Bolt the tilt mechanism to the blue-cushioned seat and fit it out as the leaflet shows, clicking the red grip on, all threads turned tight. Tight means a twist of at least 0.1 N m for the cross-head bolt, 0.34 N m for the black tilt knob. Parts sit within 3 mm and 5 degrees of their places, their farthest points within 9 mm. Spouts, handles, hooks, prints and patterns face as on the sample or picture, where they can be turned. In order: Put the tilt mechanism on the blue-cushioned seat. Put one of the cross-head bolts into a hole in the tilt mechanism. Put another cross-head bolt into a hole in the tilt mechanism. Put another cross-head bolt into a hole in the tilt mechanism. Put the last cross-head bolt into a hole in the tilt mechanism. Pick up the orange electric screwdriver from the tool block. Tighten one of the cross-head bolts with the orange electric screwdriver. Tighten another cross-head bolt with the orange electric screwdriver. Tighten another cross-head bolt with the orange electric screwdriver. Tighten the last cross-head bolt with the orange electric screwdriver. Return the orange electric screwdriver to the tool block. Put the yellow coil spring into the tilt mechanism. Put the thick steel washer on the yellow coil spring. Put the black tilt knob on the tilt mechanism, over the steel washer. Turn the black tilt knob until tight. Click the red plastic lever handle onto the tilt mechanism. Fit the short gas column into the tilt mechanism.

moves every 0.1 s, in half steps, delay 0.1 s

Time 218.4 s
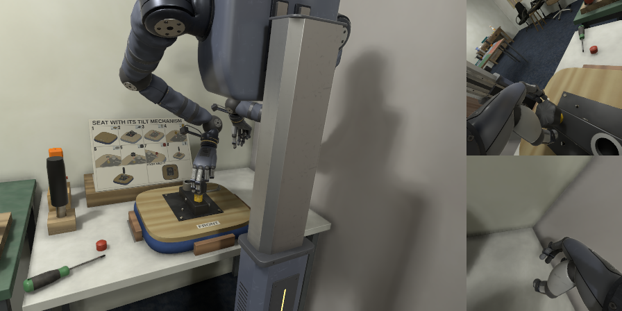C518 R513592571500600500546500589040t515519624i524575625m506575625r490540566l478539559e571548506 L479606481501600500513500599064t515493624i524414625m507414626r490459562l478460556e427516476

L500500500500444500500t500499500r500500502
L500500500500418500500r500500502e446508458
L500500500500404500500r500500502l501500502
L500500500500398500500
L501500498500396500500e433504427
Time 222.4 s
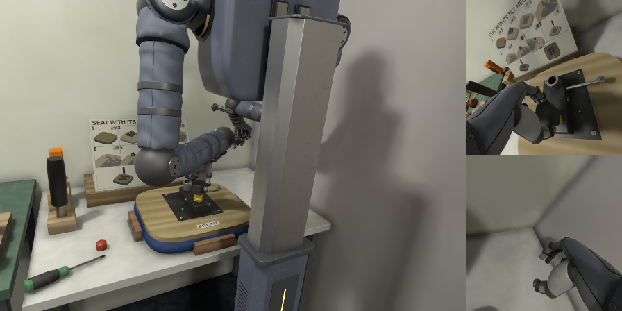C518 R513592571500600500546500589040t515519624i524575625m506575625r490540566l478539559e571548506 L479606481500600499579500439045t515484624i525425625m506424625r490459561l479460556e465555392

Ll500500498
L499500502500518500500r500499497l500500498
L499500502500552500500
L499500502501580498500r500499498l500499498e388486488
L499500502501596498500
L500500503500604500500r499499498e357464519
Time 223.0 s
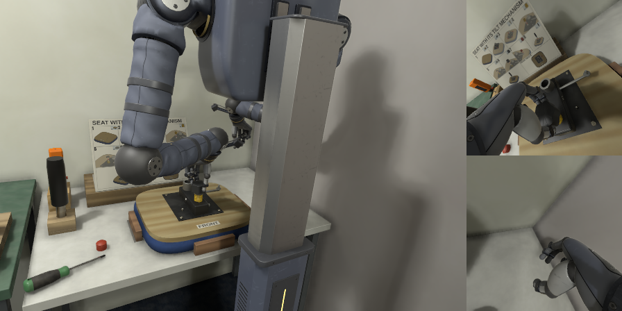C518 R513591571500600500546500589040t515519624i524575625m506575625r490540566l478539559e571548506 L479606481500600499554500416045t515484624i523425625m505424625r490458558l479460552e451554390

L502500501500604500500
L502500501501604498500e362446560
L503500503501604498500
L502500501498602499500
L502500501498600499500
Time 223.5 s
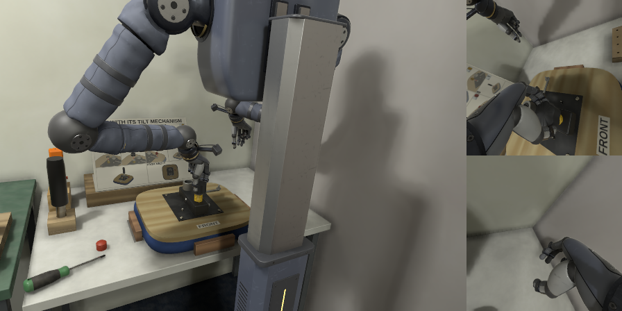C518 R513591571500600500546500589040t515519624i524575625m506575625r490540566l478539559e571548506 L479606481499600500451499413045t515485624i523426625m505425625r490458556l478459551e409538409

L503500500500594497500
L502500501500588497500
L502500501498584499500
L502500501500584500500
L502500501500584500500
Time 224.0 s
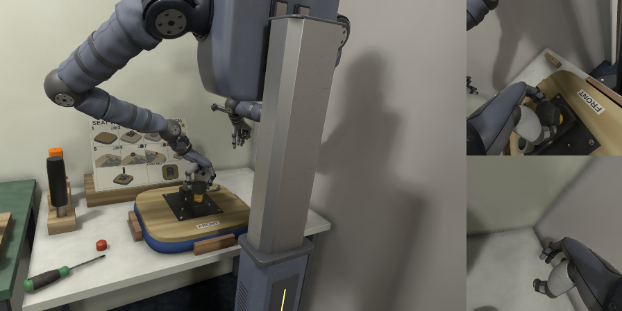C518 R513592571500600500546500589040t515519624i524575625m506575625r490540566l478539559e571548506 L479606481499600500404499472045t516485624i523426625m505425625r490458556l478459551e399522435

L502500501498586499500t502455484r500499500l500499500
L502500501498596499500
L502500501498602499500
L502500501500604500500
L502500501500606500500e567494579
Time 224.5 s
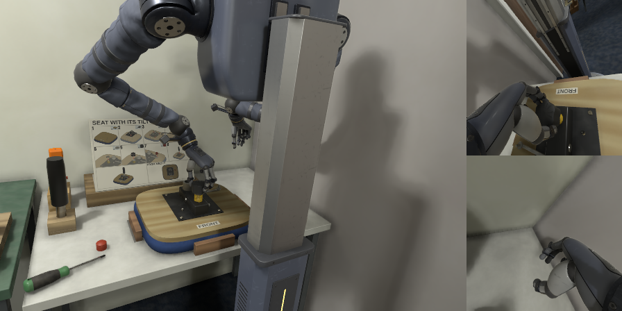C518 R513591571500600500546500589040t515519624i524575625m506575625r490540566l478539559e571548506 L479606481500600501416500555045t516485624i523425625m505425625r490457556l478458551e407518456

L502500501499606502500
L502500501499602502500t500455484
L502500501500594500500
L502500501500574500500t499472493i499514497m501513496
L504500501499540502500t501495500i500502500m500503500
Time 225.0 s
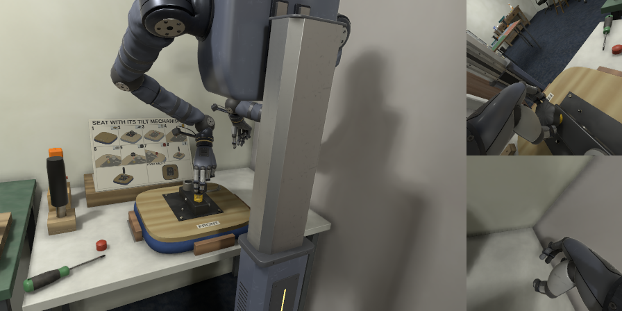C518 R513592571500600500546500589040t515519624i524575625m506575625r490540566l478539559e570548506 L479606481500600501496499600045t515485624i523425625m505425625r490457556l478458551e424517474

Lt501501500i500499500m500499500
Lt501502500i499498500m499498500
Lt500503500i499497500m499497500
Lt500506500i499494500m500495500r500501501l500501501
Lt499507500i500490500m500491500r500500503
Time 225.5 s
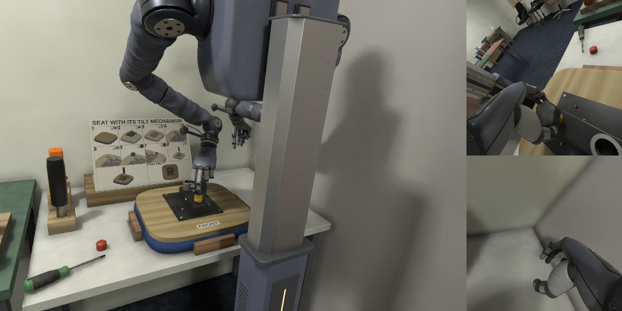C518 R513592571500600500546500589040t515519624i524575625m506575625r490540566l478539559e571548506 L479606481500600500513500599051t516488624i524422625m505422626r490457556l478458551e427516476

Lt499504500i500493500m501495500r500501504l500502503
Lt499500500i500498500r500501503l501502506
Li500501500r500503504l501501504
L500500500500486500500r500502504l501500503
L500500500500454500500t500499500l500500502
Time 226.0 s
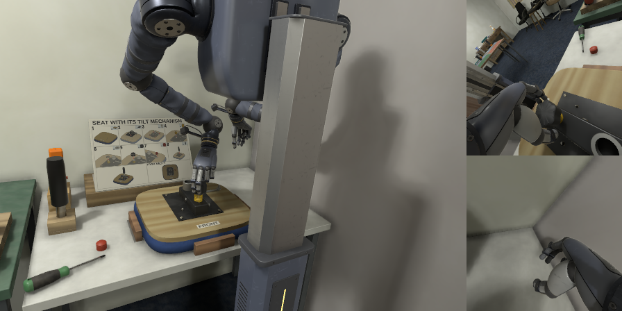C518 R513592571500600500546500589040t515519624i524575625m506575625r490540566l478539559e571548506 L479606481500600500513500599063t515492625i523415626m506415626r490459561l478461557e428516476

L500500500500426500500r500500502
L498500499501408498500r500500502
L498500499501400498500r500500502l501500501e431508436
L500500500500396500500
L502498501500396500500
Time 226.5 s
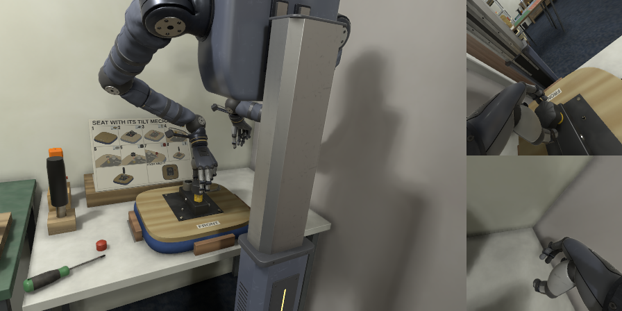C518 R513592571500600500546500589040t515519624i524575625m506575625r490540566l478539559e571548506 L479606481500600500446500584062t515492624i523415626m506415626r490460565l478461559e414519464

L502498501501398498500e443502419
L503500500501400498500
L501500498501406498500
L501500498501412498500e475514420
L502498501500416500500
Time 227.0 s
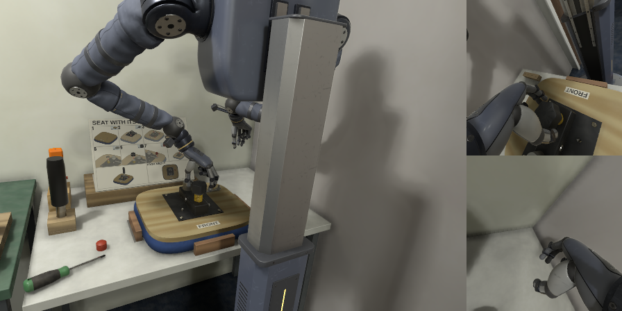C518 R513592571500600500546500589040t515519624i524575625m506575625r490540566l478539559e571548506 L479606481500600500400500504062t515492624i523415626m506415626r490460566l479461559e400520443

L503498500502418501500
L503500500502416501500
L502500501502410501500
L500500500502406501500
L499500502502400501500
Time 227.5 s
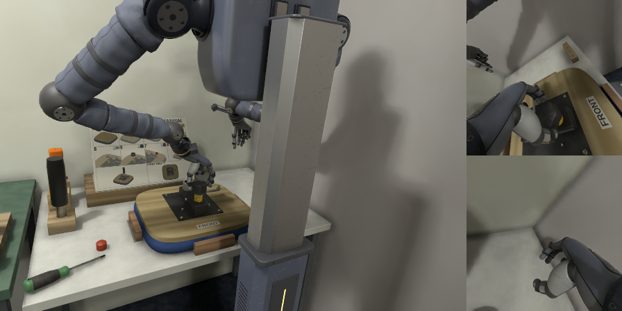C518 R513592571500600500546500589040t515519624i524575625m506575625r490540566l478539559e571548506 L480606481500600499428499430062t515492624i523415626m506415626r490460566l479461559e404533416

L499500502502396501500
L499500502502396501500
L499502502500396503500
L498502499500394503500e653546463
L500500497500396503500
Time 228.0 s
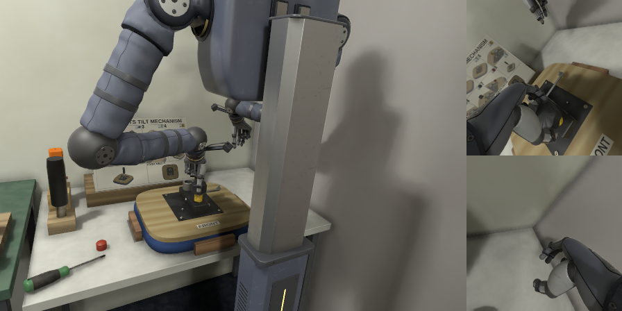C518 R513592571500600500546500589040t515519624i524575625m506575625r490540566l478539559e571548506 L479606482501600500516500401062t515492624i523415626m506415626r490460566l479461559e435550392

L501500498499406502500
L501500498497424503500e607512518
L503500500497458503500
hold
L500500500500498500500
